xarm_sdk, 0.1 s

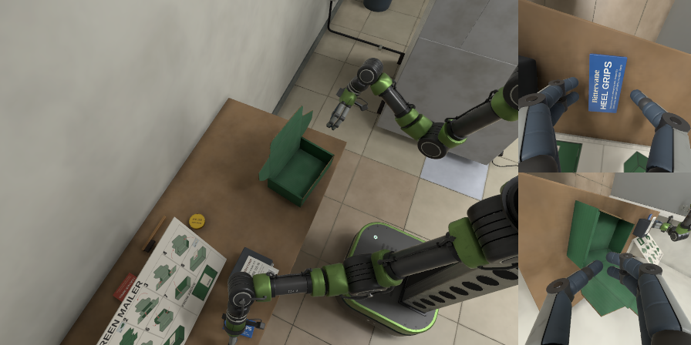R 549 -174 968, 15 78 -61, -34 62 71, 4, tips 0 -11 145, 12 11 147, -12 10 146. L 531 603 831, -1 0 -100, -20 98 0, 74, tips 0 47 145, 12 -45 147, -12 -45 147. Base. Camera 411 656 2043, 23 -42 -88, -88 -47 -1
right.set_servo_cartesian([549.0, -173.5, 967.7, 130.6, 20.8, -174.0])
right.set_gripper_position(29)
right.move_thumb(0.0, -11.0, 145.4)
right.move_index(11.5, 10.6, 146.6)
right.move_middle(-11.5, 10.1, 146.5)
left.set_servo_cartesian([531.1, 603.4, 831.4, 179.8, -0.3, -168.4])
left.set_gripper_position(501)
left.move_thumb(0.0, 46.5, 145.4)
left.move_index(11.5, -45.0, 147.0)
left.move_middle(-11.5, -44.8, 146.8)
base.move(0.0, 0.0, 0.0)

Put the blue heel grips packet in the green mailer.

right.set_servo_cartesian([548.9, -173.5, 967.7, 130.5, 20.8, -174.0])
right.set_gripper_position(27)
right.move_thumb(0.0, -11.2, 145.4)
right.move_index(11.5, 9.9, 146.7)
right.move_middle(-11.5, 9.7, 146.4)
left.set_servo_cartesian([531.2, 602.9, 814.6, 179.7, -0.1, -168.4])
left.set_gripper_position(503)
left.move_thumb(0.0, 45.9, 145.3)
left.move_index(11.5, -44.7, 146.9)
left.move_middle(-11.5, -44.6, 146.8)
base.move(0.0, -0.1, 0.0)
